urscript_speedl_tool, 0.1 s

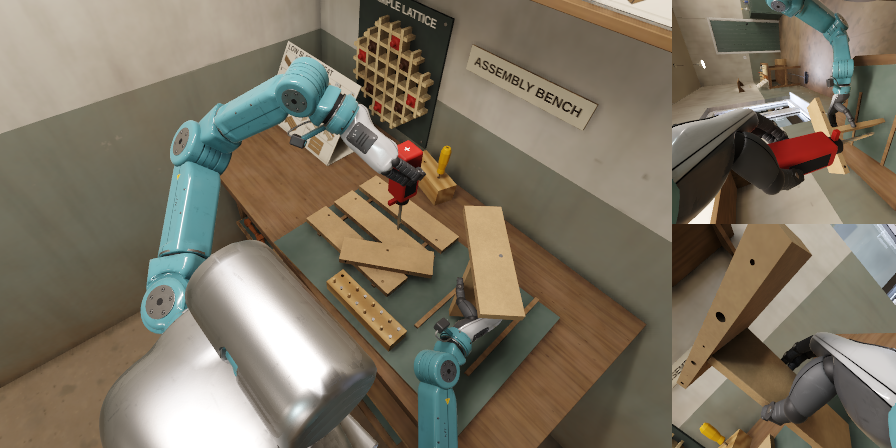R 318 758 461, 10 1 100, 100 -2 -10, 59, tips 13 8 124, 23 83 125, 6 83 125. L 120 460 519, 67 64 38, -49 -1 87, 36, tips 17 -21 124, 23 -72 126, 7 -72 125. Base. Camera 959, 0 77 64, 100 0 0

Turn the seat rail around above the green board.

speedl(in_tool([0.046, 0.011, -0.005, -0.36, -0.06, -0.72]), a=5) # right
rq_move(137) # right
set_thumb([0.000, 0.000, 0.000]) # right
set_index([0.000, 0.000, 0.000]) # right
set_middle([0.000, 0.000, 0.000]) # right
speedl(in_tool([0.161, 0.171, -0.103, 0.01, -0.06, -0.02]), a=5) # left
rq_move(201) # left
set_thumb([0.000, 0.000, 0.000]) # left
set_index([0.000, 0.000, 0.000]) # left
set_middle([0.000, 0.000, 0.000]) # left
set_base([0.000, 0.000, 0.00])
